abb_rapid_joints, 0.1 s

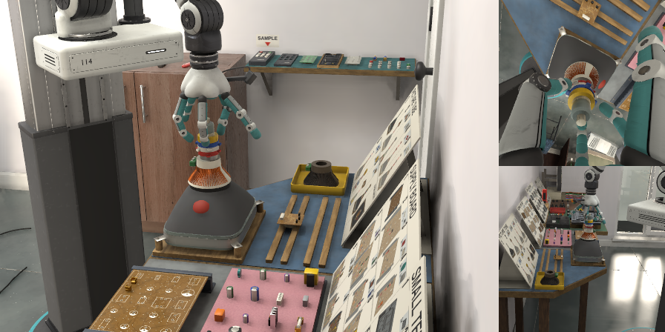R joints -11 25 123 0 32 87, 483 85 244, 0 0 -100, 25 -97 0, 62, tips 0 -39 147, 109 -35 132, 23 31 146, -23 31 147, -106 -34 135. Torso joints 809. Base. Camera 1675 -618 710, -77 52 -37, 57 82 -2
MoveAbsJ [-11.3,24.6,123.5,0.2,31.8,86.7], vmax, fine, tool0;
g_MoveTo 61.6;
Set_thumb [0.0,-38.8,146.5];
Set_index [109.0,-35.4,132.4];
Set_middle [23.2,31.1,146.1];
Set_ring [-22.5,31.5,146.6];
Set_little [-105.9,-34.2,134.7];
Set_torso [809.4];
Set_base [0.0,0.0,0.0];

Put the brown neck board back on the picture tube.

MoveAbsJ [-11.3,23.2,123.6,0.1,33.1,83.7], vmax, fine, tool0;
g_MoveTo 71.5;
Set_thumb [0.0,-44.8,146.5];
Set_index [112.2,-36.7,130.1];
Set_middle [26.2,36.1,146.1];
Set_ring [-26.5,36.5,146.6];
Set_little [-111.9,-36.2,129.7];
Set_base [0.0,0.1,0.0];
